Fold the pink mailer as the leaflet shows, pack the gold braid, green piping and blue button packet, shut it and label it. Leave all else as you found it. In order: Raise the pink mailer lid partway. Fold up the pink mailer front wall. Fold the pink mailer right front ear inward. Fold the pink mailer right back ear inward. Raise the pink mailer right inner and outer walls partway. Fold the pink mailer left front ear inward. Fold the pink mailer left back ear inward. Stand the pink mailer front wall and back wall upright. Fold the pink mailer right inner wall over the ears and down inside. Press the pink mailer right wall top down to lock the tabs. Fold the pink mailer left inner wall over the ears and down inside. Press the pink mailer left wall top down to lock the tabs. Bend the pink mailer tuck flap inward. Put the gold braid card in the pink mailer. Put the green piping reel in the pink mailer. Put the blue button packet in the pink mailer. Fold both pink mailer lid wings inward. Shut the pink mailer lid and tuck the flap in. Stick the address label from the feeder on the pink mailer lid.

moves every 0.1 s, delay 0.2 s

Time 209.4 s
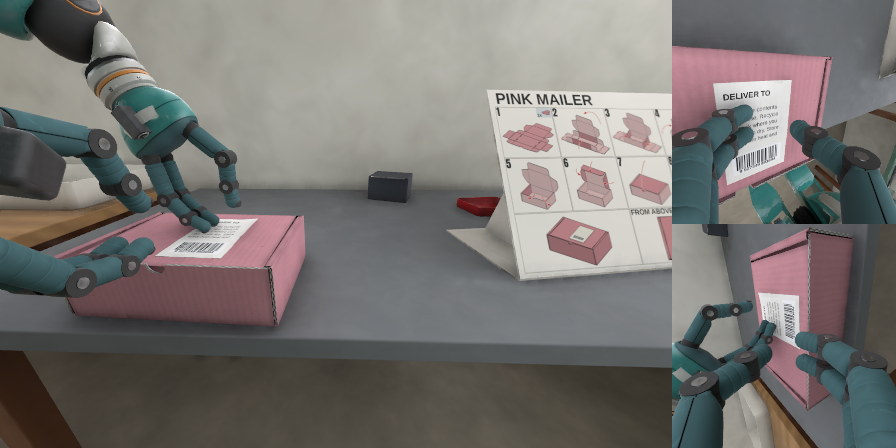C521 R458519296504556583497583444020t500481646i512518646m488518647e500442289 L461523326554584499584446495033t500514646i512464651m488464651e394454264

L499529495i500504500m500507499
L500532495i500506500m500508499
L502529495i500502501m500504500
Li500497503m500499502
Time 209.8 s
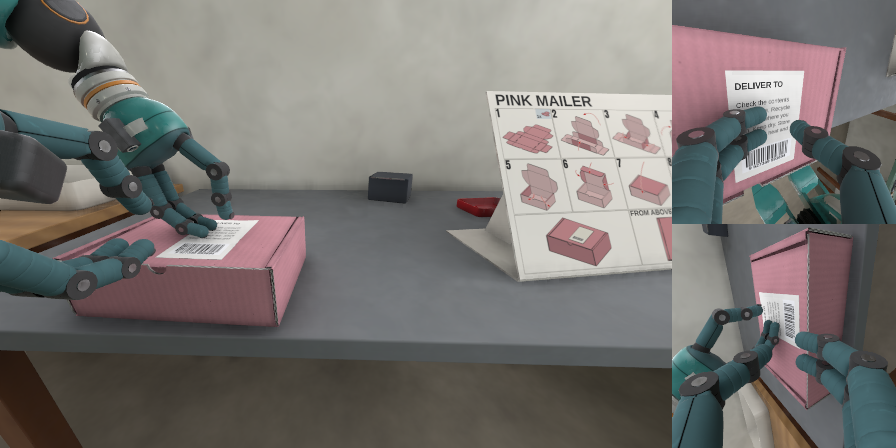C521 R458519296504556583497583444020t500481646i512518646m488518647e500442289 L459527325554584500584447496017t500514646i512480647m488480647e393456264

hold
Li500487506m500490505
Li500485507m500488506
Li500484507m500486506
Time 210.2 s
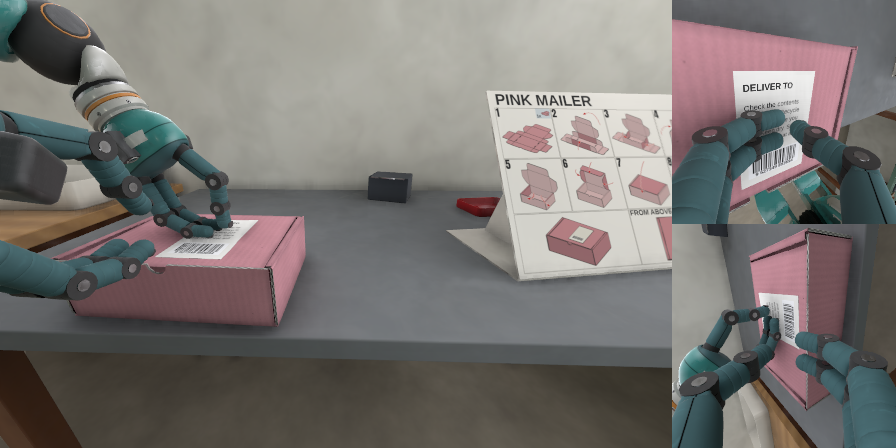C521 R458519296504556583497583444020t500481646i512518646m488518647e500442289 L459529325554584500584446496004t500514646i512493644m488493644e393457264

Li500482507
L506515496i500481507m500484507
L507506495i500480507m500483507e503500503
L508496494i500479507m500482507
L505491487i500481505m500484505
L501490480
L498495477i500492501m500495500
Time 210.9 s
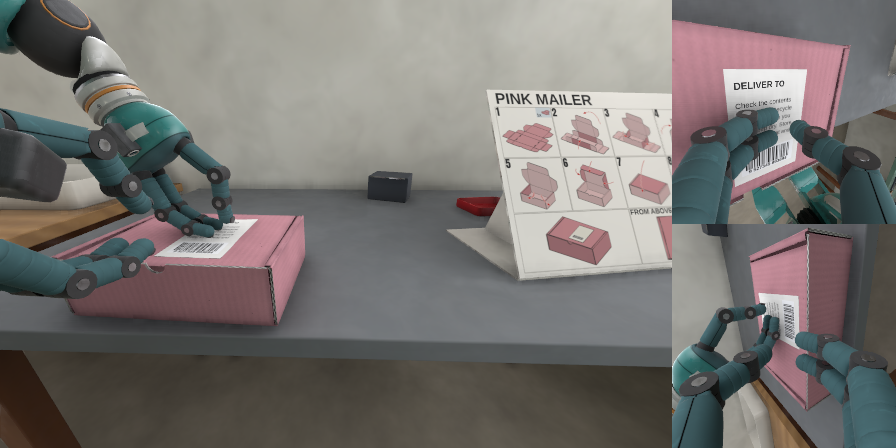C521 R458519296504556583497583444020t500481646i512518646m488518647e500442289 L461526323554584498584446496015t500514646i512482649m488482650e393454262

L498503479i500504499m500508497
L499511488i500513496m500512496
L499516496i500514496
L499520499i500511496m500506498
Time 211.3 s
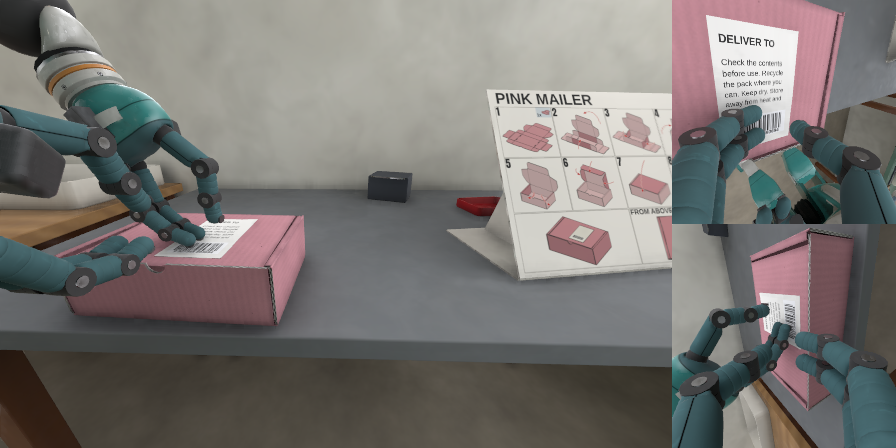C521 R458519296504556583497583444020t500481646i512518646m488518647e500442289 L461525315554584498584446496020t500514646i512475650m488478650e388453258

L498520500i500505498
L500517499
L502514499i500494503m500492504
Li500492504m500489504
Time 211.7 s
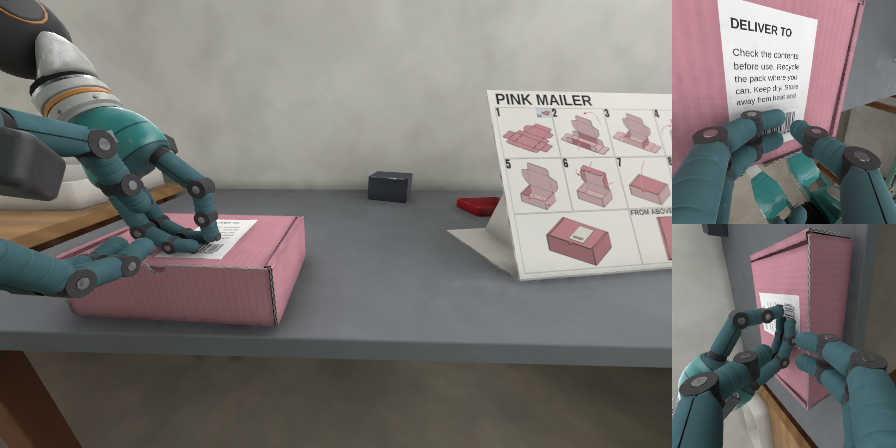C521 R458519296504556583497583444020t500481646i512518646m488518647e500442289 L459530315554584498584446496003t500514646i512494643m488494644e388455258

Li500489505m500487505
Li500488505m500485505
Li500486506m500484506
R503500501499500500500t500496500i500504500m500504500 L503511499i500484506m500482506
R517496501494500500500t500488500i500512500m500512500 L504503499i500483507m500481507
